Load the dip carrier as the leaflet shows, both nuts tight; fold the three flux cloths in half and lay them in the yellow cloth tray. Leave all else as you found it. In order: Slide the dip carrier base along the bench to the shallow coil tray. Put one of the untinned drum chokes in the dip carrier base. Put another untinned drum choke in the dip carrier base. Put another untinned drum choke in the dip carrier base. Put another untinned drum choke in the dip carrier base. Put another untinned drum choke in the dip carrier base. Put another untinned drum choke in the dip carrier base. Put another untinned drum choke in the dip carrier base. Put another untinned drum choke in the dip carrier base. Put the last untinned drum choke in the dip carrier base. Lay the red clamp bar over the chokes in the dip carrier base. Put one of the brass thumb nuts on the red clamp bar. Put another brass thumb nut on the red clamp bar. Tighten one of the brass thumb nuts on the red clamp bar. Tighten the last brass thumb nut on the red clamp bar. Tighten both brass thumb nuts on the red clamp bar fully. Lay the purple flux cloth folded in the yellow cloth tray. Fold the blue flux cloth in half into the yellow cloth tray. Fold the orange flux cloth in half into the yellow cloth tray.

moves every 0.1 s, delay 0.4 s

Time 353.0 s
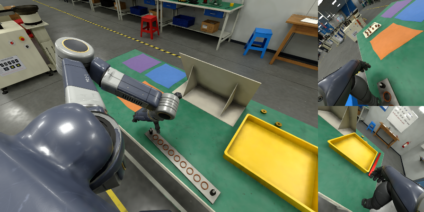C546 R601606239500600501566499575064t515507625i521586625m504587626r487587621l472589609e585580144 L487627348500600500575500434096t515512623i521394624m504394625r487393621l472397603e438544343 E543546

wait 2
Lm501500500r500505501l500499500
Li501500500r500528499l501514505
Li502500500m502500500r501560478l505545502
Lm502500500r503559452l507562477
Lr505534449l505547455
Li501500500r503508470l504518458
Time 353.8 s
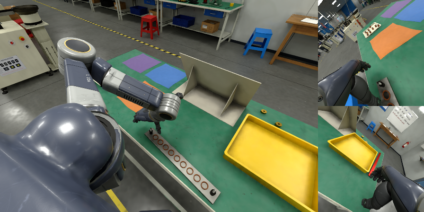C546 R601606239500600501566499575064t515507625i521586625m504587626r487587621l472589609e585580144 L487627348500600500575500434096t515513623i521394624m504394625r487396622l472397603e439545344 E543546

Lr500501492l501501480
Lr499500495l501500494
Ll500500497
Lr500500498l500500498
Lr500499499
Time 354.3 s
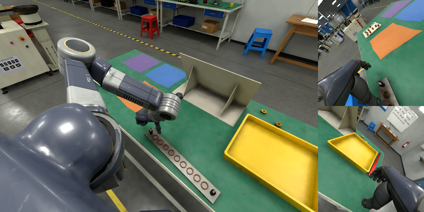C546 R601606239500600501566499575064t515507625i521586625m504587626r487587621l472589609e585580144 L487627348500600500575500434096t515513623i523394624m506394625r491460570l478462564e439545344 E543546

Ll500499499
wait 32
L500501499t500490501i500509501m500506500
L500502500t500483501i500516501m500513500
L501503500t500484501i500515501m500513500
L501504500500501500500t500487500i500512500m500512500
L501505501t500486500i500513500m500512500
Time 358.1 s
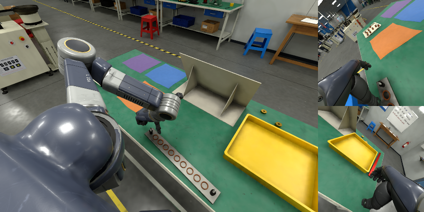C546 R601606239500600501566499575064t515507625i521586625m504587626r487587621l472589609e585580144 L487627348500600500575500434096t515512623i524394624m506394625r490459566l478461559e439545344 E543546

L502506501t500487500i500512500m500512500
L502506500t500488500i500512500m500512500
L501506500500501500500t500491500i500510500m500512500
L500507500t500498500i500505500m500511500
L499507499t500498500i500503500m500505500
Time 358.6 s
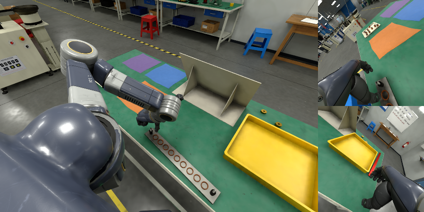C546 R601606239500600501566499575064t515507625i521586625m504587626r487587621l472589609e585580144 L488629348500600500574500433062t515491624i524416625m506412625r490459566l478461559e440546344 E543546

L499507499t500502500m500499500
L499507500t500494499i500505499m500502499r500500499l501500499
L500507500t500498500i500501500m500502500r500501500l501500500
L500507499t500495499i500502499m500503499
L499507499t501489498i499505499m500506499r500500498l500500498e504503501
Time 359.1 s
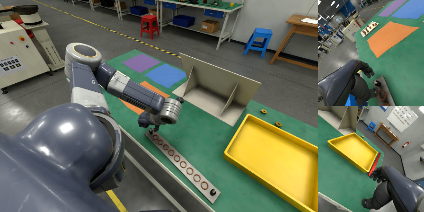C546 R601606239500600501566499575064t515507625i521586625m504587626r487587621l472589609e585580144 L489633349500600500573500432035t515479624i524429625m506429625r490459566l478461559e442549345 E543546

L499506499t500501500i500499500m500500501r500499500l500500501e504502501
L500506499i500497501r500500501l500500501e504504501
L499507500m500497501e503504501
L499506500
L499505499
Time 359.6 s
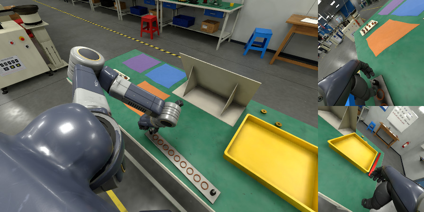C546 R601606239500600501566499575064t515507625i521586625m504587626r487587621l472589609e585580144 L489637349500600500574500432026t515473623i523433624m506431624r490460565l479461559e443552346 E543546

L500504499
L500502500
hold
L499500499
hold
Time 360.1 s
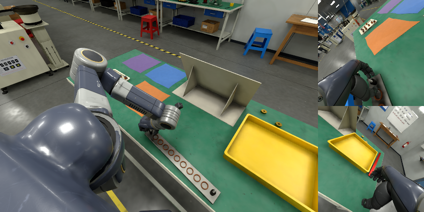C546 R601606239500600501566499575064t515507625i521586625m504587626r487587621l472589609e585580144 L489641349500600500574500432031t515477624i523430625m506430625r490460566l479461560e444553346 E543546

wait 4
L500499499
hold
hold
hold
Lt500496501i500505500m500505500
L499500500501499500500
Lt500496500i500505500m500505500
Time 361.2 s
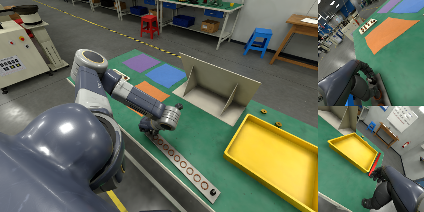C546 R601606239500600501566499575064t515507625i521586625m504587626r487587621l472589609e585580144 L489642349500600500574500432031t515477624i523430625m506430625r490460566l479461560e444554346 E543546

L499500499500500500500t500494500i500505500m500505500
Li500505500m500505500
Lt500494500i500505500m500505500
Lt501498500i500505500
Lt501498499m500500499
Lt501489497i499503499m500504498r500500499l500500499
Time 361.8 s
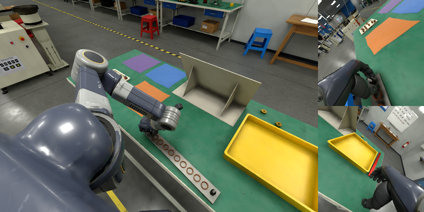C546 R601606239500600501566499575064t515507625i521586625m504587626r487587621l472589609e585580144 L489642349500600500574500433020t514472625i524437626m506437626r490460566l479461560e444554347 E543546

L500500500t502486496i499503498m500505497r500500497l500500497
Lt501488497m500504498
Lt502490498r500500497
Lt501493499m500505499r500499498l500500498
Lt501492498i500503499r500499498l501499498
Lt501491497i499504499m500506498r500499497l501499498
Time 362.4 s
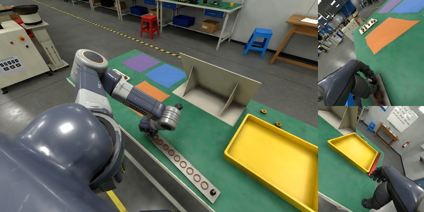C546 R601606239500600501566499575064t515507625i521586625m504587626r487587621l472589609e585580144 L489642349500600500574500433016t514471625i523441626m506439625r490460565l479461559e444554347 E543546

Lt501490497i499505499l501499498
Lt501489497m499507497r500500497l500500498
Lt501488496i499505498r500499497l500500498
hold
Ll500499498
Lr499499498
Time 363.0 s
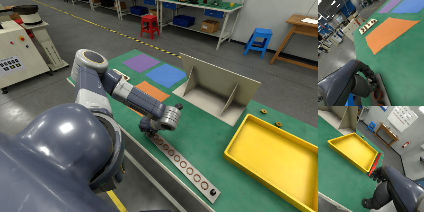C546 R601606239500600501566499575064t515507625i521586625m504587626r487587621l472589609e585580144 L489642349500600500574500433010t515466624i523442625m507440625r490459560l479459554e444554347 E543546

L498500500
L496500502
L494500503
L491500505t502485495m500507497r500499500
L488500507t502481494i499504499
L485500509t502479493
L483500511t501477492m500501499
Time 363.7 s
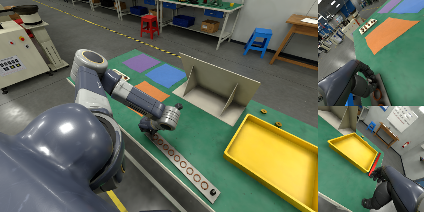C546 R601606239500600501566499575064t515507625i521586625m504587626r487587621l472589609e585580144 L488642349500600500574500433010t515467624i523443624m506441625r490458556l478459551e443554346 E543546

L481501513t502475492i500504498m500503498
L480501514m500502499
L480501514i500502499e484500493
L479501515e483503492
L482502512
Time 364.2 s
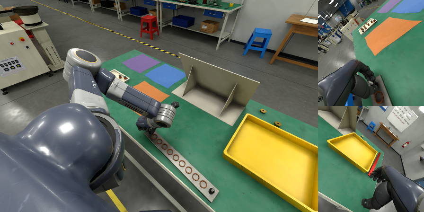C546 R601606239500600501566499575064t515507625i521586625m504587626r487587621l472589609e584580145 L485641351501600499573499432012t516474625i522447623m506447622r490457556l478459551e438553345 E543546

hold
hold
hold
hold
L498501501500500500500
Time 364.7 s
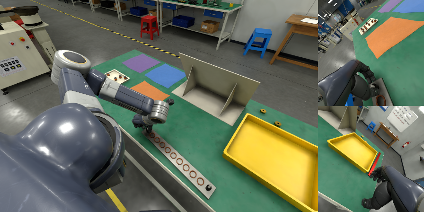C546 R601606240500600501566499575064t515507625i521586625m504587626r487587621l472589609e584579145 L480641355502600499573498432018t516482626i522450622m506449621r490457556l478459551e432552343 E543546

hold
hold
L495500503t502476493i499503499m500503499
hold
Lt502476492i499504498m500505497
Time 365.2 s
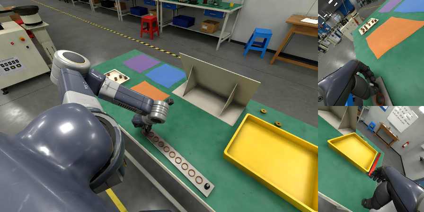C546 R601606239500600501566499575064t515507625i521586625m504587626r487587621l472589609e585579145 L481641354502600499573497432011t516475625i522449622m506449621r490457556l478459551e432553342 E543546

L497501502501499501500t503468487i498509496m499509495
L497501501502498502500t503466486i498510495m499510494
Lt503466486i498511495m499512494
hold
L497501501500500501500t505467487i499512495
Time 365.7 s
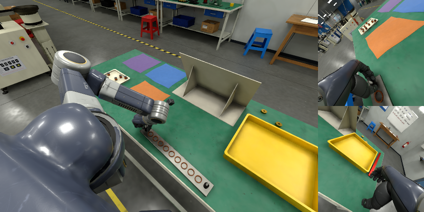C546 R601606239500600501566499575064t515507625i521586625m504587626r487587621l472589609e585579144 L481641354502600499573498432010t516472625i522447623m506446623r490457556l478459551e432553342 E543546

hold
hold
hold
L497501501t504469487m502513493
L495501502
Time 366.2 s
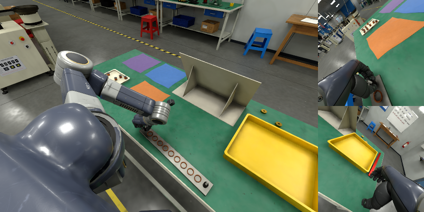C546 R601606239500600501566499575064t515507625i521586625m504587626r487587621l472589609e585579144 L481641354500600500574500433008t514470625i522447623m503447622r490457556l478459551e434553342 E543546

L493501504
L491501506
L488501508
L486501509
L484501511t504466486m503509494e492494495
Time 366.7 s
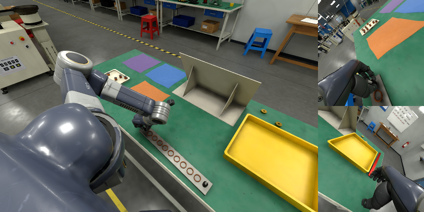C546 R601606239500600501566499575064t515507625i521586625m504587626r487587621l472589609e585579144 L480641355500600500574500432006t515469625i523448623m502447622r490457556l478459551e433553342 E543546

L482501512e493492495
L481500514t504461484i498505497m502505497
L480501515
L479501515
L479501515
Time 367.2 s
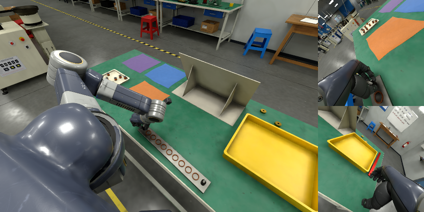C546 R601606239500600501566499575064t515507625i521586625m504587626r487587621l472589609e584579145 L477641357501600499573499432007t515473625i523451622m503450621r490457556l478459551e430552341 E543546

L479501515
L479501514
L478501515
L479501515
L478501516e494493495
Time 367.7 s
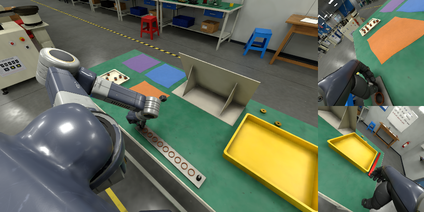C546 R601606240500600501566499575064t515507625i521586625m504587626r487587621l472589609e585579145 L473641361501600499573498432009t515475625i521452621m505451621r490457556l478459551e426549338 E543546

L479501515
L478501515
L479501514
L477501515
L477501515
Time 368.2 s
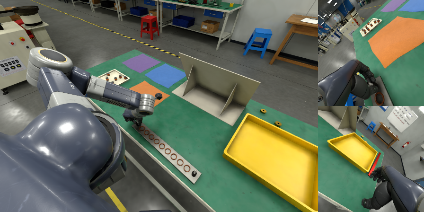C546 R601606240500600501566499575064t515507625i521586625m504587626r487587621l472589609e585579145 L468641364502600499573498432009t516476625i521452621m505451621r490457556l478459551e422547336 E543546

L477501516
L478501515501498502500
L479501515
L481501513e499496498
L483501511
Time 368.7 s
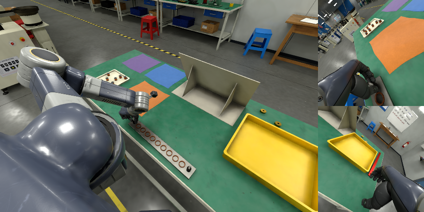C546 R601606240500600501566499575064t515507625i521586625m504587626r487587621l472589609e584579145 L462641368502600499573498432009t516476626i521452621m505451621r490457556l478459551e419546333 E543546

L484501511
L485501509
hold
hold
hold
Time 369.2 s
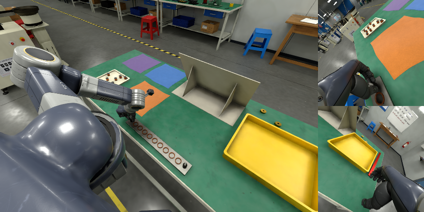C546 R601606240500600501566499575064t515507625i521586625m504587626r487587621l472589609e584579145 L459642371502600498573497432009t516476626i521452621m505451621r490457556l478459551e418545331 E543546

B500501500
B500510500
L491502505t503460484 B500524500
B500538500
B500546500
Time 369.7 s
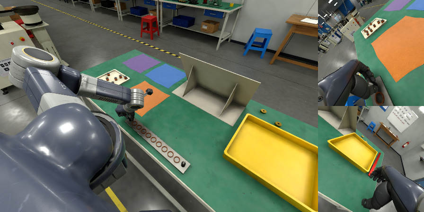C546 R601606239500600501566499575064t515507625i521586625m504587626r487587621l472589609e585579145 L457641372501600499574498432009t516475625i521451621m505450621r490457556l478459551e418545331 E543546

B500545500
B500534500
Li500503499 B500516500
hold
Lt502475488i499509497m500503499
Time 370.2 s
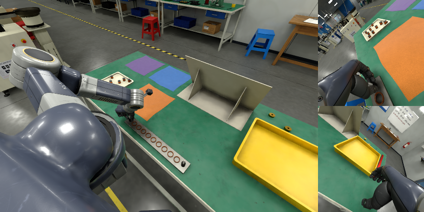C546 R600606240500600501566499575064t515507625i521586625m504587626r487587621l472589609e585579146 L457642372501600498573498432008t515475625i521453621m505450621r490457556l478459551e417545331 E543546

Lt502478489i498512496m500504499
L498500499 B500501500
Lt502481490i496515494m500505498
Lt502480490m500505498
hold
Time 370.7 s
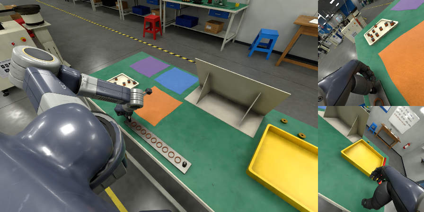C546 R602606239500600500566499575064t515507625i521586625m504587626r487587621l472589609e584580143 L456642373500600500574500433000t517454621i523446624m505454619r490457556l478459551e418545330 E543546

Lt502481489m499504498
Lm499505498
Lt502481488m499505498
Lt502482488i499515493
Lt502483488i499515494m500503498
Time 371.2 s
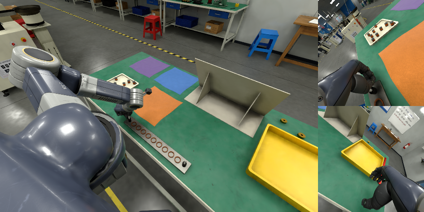C546 R601606239501600500566499575064t515507625i521586625m504587626r487587621l472589609e585579143 L456642373500600499574500433000t517452621i522445625m506455620r490457556l478459551e419545329 E543546

Lt502484489i499514494
L500499499t502487491i497512495
Lt502490493i497510496
Lt502493495
Lt502493495
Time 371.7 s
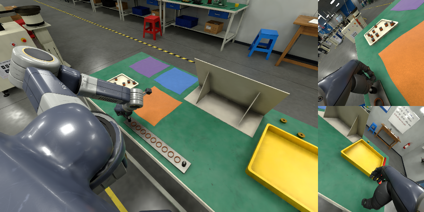C546 R601606239501600500566499575064t515507625i521586625m504587626r487587621l472589609e585579144 L456642373500600499574500433000t516448618i524447625m504458619r490457556l478459551e418545330 E543546

Lt501493495i498507498
L499498500t501498499i498504499m501499502r500500499
L499496499t499520509i501495503m502490507r500502506l501502505
L500493499t499517508i500496502m502492506r500503510l501502508
L500490499t498516508i500499501
L499487499t498514507i499501500
L500484499
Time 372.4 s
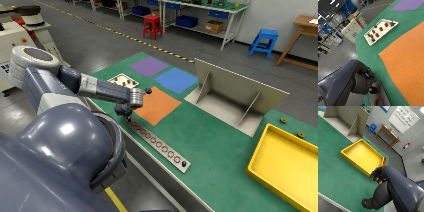C546 R601606239500600500566499575064t515507625i521586625m504587626r487587621l472589609e585579144 L456641373500600500574500433000t515445615i524451624m505457620r490457556l478459551e418545330 E543546

L500484499t498513506
L500485500e500488496
L500488499500501500500e499491496
L500491499t497512505i499502500m500494504e497498496
L499495499i499501500e496502497
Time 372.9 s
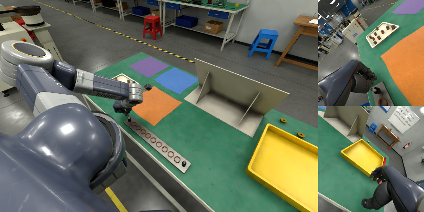C546 R601606239500600500566499575064t515507625i521586625m504587626r487587621l472589609e585579144 L456635373500600500574500433000t517447618i526447627m505456622r490460566l479461559e417541328 E543546

L499498499t497513504
Lt497517504
Lt497514502i499503499m500496502r500500498l500500499
Li500503499r500500497l500500498
Lt496514503i501500500m499493503r500500498
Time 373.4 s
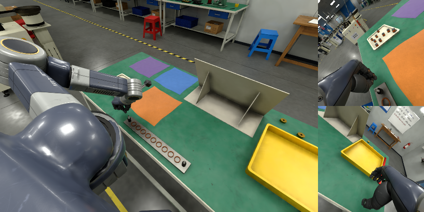C546 R601606239500600501566499575064t515507625i521586625m504587626r487587621l472589609e585580144 L456630373500600500574500432000t516447619i526446627m505455623r490460566l479461559e416538326 E543546

L500499498t496520505i501491502m499484505
L501499497t496526505i501483503m499476505r500500502l500500501
L502499495t498522503i500481501m500478502l500500502
L503500494i499490499m501485499
L504500492501500499500t501505501i498493498m501493499
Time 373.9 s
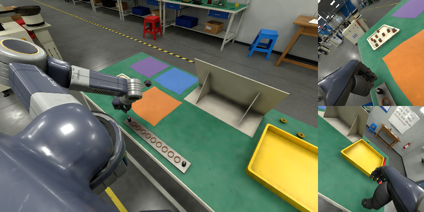C546 R601606239500600501566499575064t515507625i521586625m504587626r487587621l472589609e585580144 L456630373500600500574500432000t516454618i527447626m505455623r490460564l478461557e416538326 E543546

L504499492i498497498
L503499493i499498499m501500500
L502500495t501499501
L501500496i500501500
L501499497
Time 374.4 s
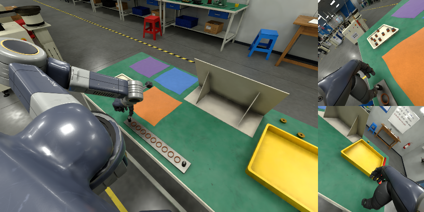C546 R601606239500600500566499575064t515507625i521586625m504587626r487587621l472589609e585580144 L458630370500600500574500432036t513480623i525428627m505428626r490460566l478461559e416538326 E543546

Lt501499501i499501499m500500499
hold
hold
L499502499t500499500i500501500
L499505499t501493499i500504500m500503500r500500499
